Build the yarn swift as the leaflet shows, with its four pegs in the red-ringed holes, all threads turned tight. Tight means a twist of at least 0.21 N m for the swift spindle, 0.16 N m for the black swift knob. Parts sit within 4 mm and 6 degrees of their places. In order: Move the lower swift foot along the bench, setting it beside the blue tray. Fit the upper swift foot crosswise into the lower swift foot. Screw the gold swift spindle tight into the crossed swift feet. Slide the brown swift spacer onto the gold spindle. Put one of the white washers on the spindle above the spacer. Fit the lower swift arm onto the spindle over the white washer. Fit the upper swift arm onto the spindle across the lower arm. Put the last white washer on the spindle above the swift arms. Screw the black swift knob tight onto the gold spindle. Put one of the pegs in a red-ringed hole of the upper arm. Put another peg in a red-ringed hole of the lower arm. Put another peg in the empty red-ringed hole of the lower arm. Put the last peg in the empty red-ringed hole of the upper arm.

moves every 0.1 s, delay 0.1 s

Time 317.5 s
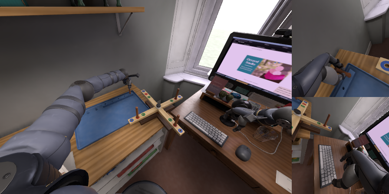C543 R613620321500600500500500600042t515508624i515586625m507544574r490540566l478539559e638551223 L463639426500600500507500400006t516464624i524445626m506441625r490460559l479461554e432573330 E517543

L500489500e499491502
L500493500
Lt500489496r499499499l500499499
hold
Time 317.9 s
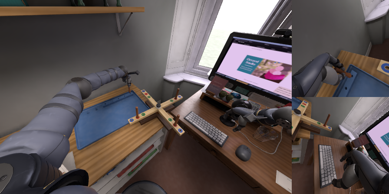C543 R613620321500600500500500600042t515508624i515586625m507544574r490540566l478539559e638551223 L463634426500600500507500400006t516464624i524445626m506442625r490459557l479460552e430569330 E517543

hold
Lr500499499l500499499
hold
hold
L501492499t500492498i499505498m500505498r500499500
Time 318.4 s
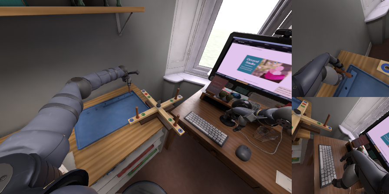C543 R613620321500600500500500600042t515508624i515586625m507544574r490540566l478539559e637551223 L463634426500600500507500400006t516464624i524446626m506442625r490458556l478458551e430569330 E517543

L504483498t500493498i499504498m500504498
L512475494500501500500t499495499i499503499m500503499
L521472489l501501501
L530474484500501500500t500495499i499502500r500500501
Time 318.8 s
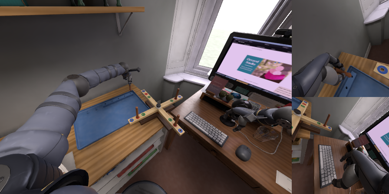C543 R613620321500600500500500600042t515508624i515586625m507544574r490540566l478539559e638551223 L467626424500600500506500400007t515465624i524446625m506441625r490457556l478458551e429566330 E517543

L537479481500502499500t500496499r500501502l501501502
L540482480500502499500r500501502e504488501
L540484479500502499500i500502499r500501502l500501502e508488502
L541485479500502499500e511489502
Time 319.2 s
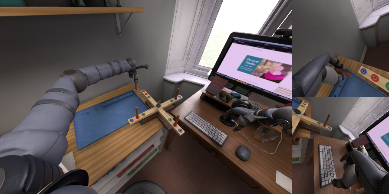C543 R613620321500600500500500600042t515508624i515586625m507544574r490540566l478539559e638552223 L483617416501600501504501400007t515465624i523445626m506441625r490458558l479459553e429561331 E517543

L539488479500502500500t500496499r500500501e514492503
L534497482500502500500r500500501e514498503
L527507486e512502502
L516514492
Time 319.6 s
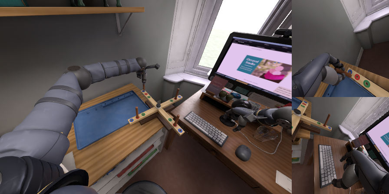C543 R613620321500600500500500600042t515508624i515586625m507544574r490540566l478539559e637551223 L498614408502600501501501400007t515465624i524446625m506441625r490458560l478460554e434557332 E517543

L506514497
L501510499
hold
hold
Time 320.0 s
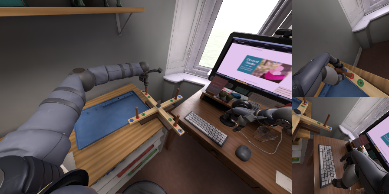C543 R613620321500600500500500600042t515508624i515586625m507544574r490540566l478539559e638551223 L501619407502600501501501400007t515465624i524446625m506441625r490458560l478460554e437560332 E517543

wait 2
L500502501499500501500
L501505501
L501508500499500501500
L500509500
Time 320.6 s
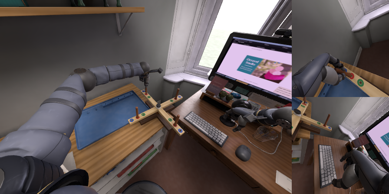C543 R613620321500600500500500600042t515508624i515586625m507544574r490540566l478539559e638551223 L501620407501600500501500400007t515465624i524446625m506441625r490458560l478460554e438560332 E517543

L500510500
L500509500
L500507500
L500505500
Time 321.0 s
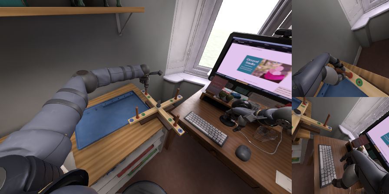C543 R613620321500600500500500600042t515508624i515586625m507544574r490540566l478539559e637551223 L501624407500600499501499400007t515465624i524446625m506441625r490458560l478460554e439562332 E517543

hold
hold
hold
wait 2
L501500500500501500500t501492498i499503499m500505498l501500501
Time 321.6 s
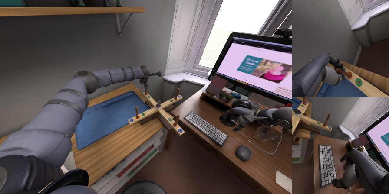C543 R613620321500600500500500600042t515508624i515586625m507544574r490540566l478539559e637551223 L501626407500600499501499400007t515465624i524446625m506441625r490458560l478460554e439563332 E517543

L502500501t502488496i498505498m500507497r500500499l500499500
L502500501500501500500t502487496i498506498r500499498l500499498
L502500501500502500500t501487496i499507498m500508497r500499497
Ll500499498
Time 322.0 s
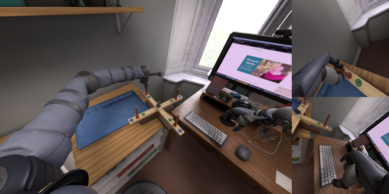C543 R613620321500600500500500600042t515508624i515586625m507544574r490540566l478539559e637551223 L502626407500600499499499400006t516464624i523446626m506442625r490458559l478459553e439563332 E517543

Lr499499498
hold
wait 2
Lt500493498i499503499m500504498
Lt500499500i500499500m500501500
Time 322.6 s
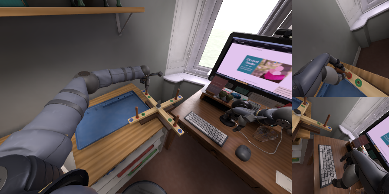C543 R613620321500600500500500600042t515508624i515586625m507544574r490540566l478539559e637551223 L502626407500600499498499400005t516465624i524447626m506442625r489457556l478458552e440563332 E517543

Lt500502500i500498500m500498500
Lt500503500i500497500m500497500
Lt500504500i500496500m500496500
Lt500507500i500489500m500493500r500501502l500500501
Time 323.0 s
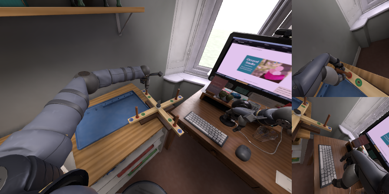C543 R613620321500600500500500600042t515508624i515586625m507544574r490540566l478539559e637551223 L502626407500600499498499400011t516467625i524444626m506439626r489457556l478458552e440563332 E517543

Lt500509500i500486500m500491500r500502505l501503503
Lt499506500i499489500r500501504l500502503
Lr501503504l501503504
Lr501502504
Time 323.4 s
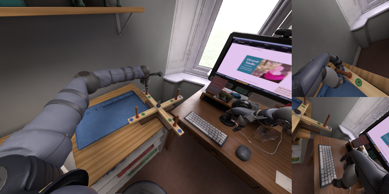C543 R613620321500600500500500600042t515508624i515586625m507544574r490540566l478539559e637551223 L502626407500600499498499400030t515476625i524431626m506430626r490459561l478460554e440563332 E517543

Ll501501503
Lr500500502
Lr500500502
Lr500499501l500500501
Lr500499501
Ll500499501
hold
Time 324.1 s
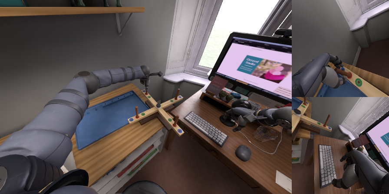C543 R613620321500600500500500600042t515508624i515586625m507544574r490540566l478539559e637551223 L502626407500600499498499400031t515476625i524430626m506430626r491460565l479462559e440563332 E517543

L500495500
L500486500
L500475500
L500467499e497482499
L500461499t500508500i500493500m500493500e498477499
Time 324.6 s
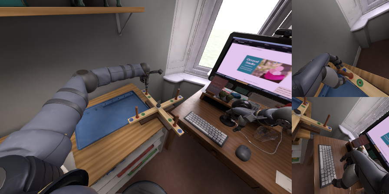C543 R613620321500600500500500600042t515508624i515586625m507544574r490540566l478539559e637551223 L502620408500600499498499400031t515476625i524430626m506430626r491460566l478461559e439561332 E517543

L500457500t500516500i500484500m500484500
L500456500t500523500i500477500m500477500
L500458500t500519500i500481500m500481500
L500464500m500489499
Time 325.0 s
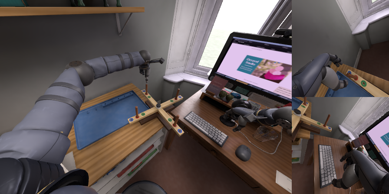C543 R613620321500600500500500600042t515508624i515586625m507544574r490540566l478539559e637551223 L502602407500600499498499400061t515490625i524415626m506415626r491460566l478461559e438552332 E517543

L500474500501500500500
L500485500
L499494500
hold
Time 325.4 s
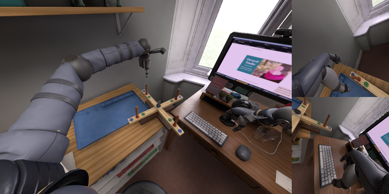C543 R613620321500600500500500600042t515508624i515586625m507544574r490540566l478539559e637551223 L502591408501600500498500400083t515502625i524404626m506404625r491460566l478461559e439547331 E517543

L500500500
hold
hold
hold
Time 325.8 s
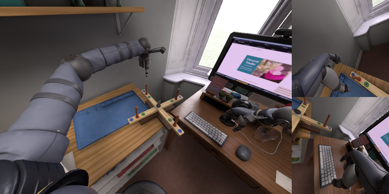C543 R613620321500600500500500600042t515508624i515586625m507544574r490540566l478539559e637551223 L502590407501600500498500400083t515502625i524404626m506404625r491460566l478461559e439547331 E517543

hold
hold
hold
hold
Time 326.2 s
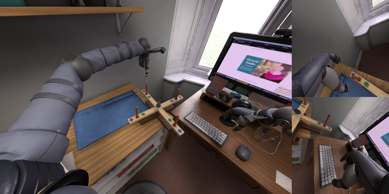C543 R613620321500600500500500600042t515508624i515586625m507544574r490540566l478539559e637551223 L502590407501600500498500400083t515502625i524404626m506404625r491460566l478461559e439547331 E517543

done
